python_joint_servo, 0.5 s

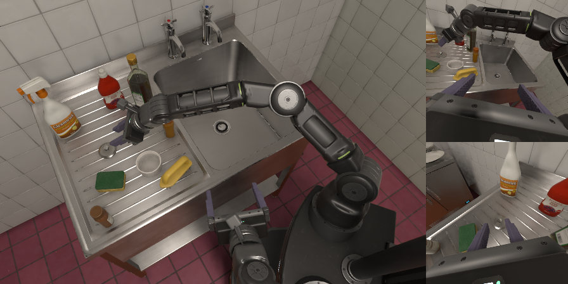R joints 12 53 35 65 -64 36 16, 813 -113 411, 68 17 -71, 32 -94 8, 42. L joints -29 -22 -8 144 46 27 101, 376 -21 533, 40 -77 -50, -86 -50 7, 110. Torso joints 570. Camera 333 254 1265, 17 -47 -87, -93 -36 1
right.servo_j([0.205, 0.932, 0.617, 1.126, -1.121, 0.623, 0.271])
right.gripper.move(0.042)
left.servo_j([-0.503, -0.376, -0.141, 2.521, 0.811, 0.472, 1.764])
left.gripper.move(0.110)
torso.move(0.570)

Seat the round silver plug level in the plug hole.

right.servo_j([0.064, 1.154, 0.467, 0.846, -1.190, 0.582, 0.530])
left.servo_j([-0.503, -0.377, -0.142, 2.522, 0.812, 0.473, 1.763])
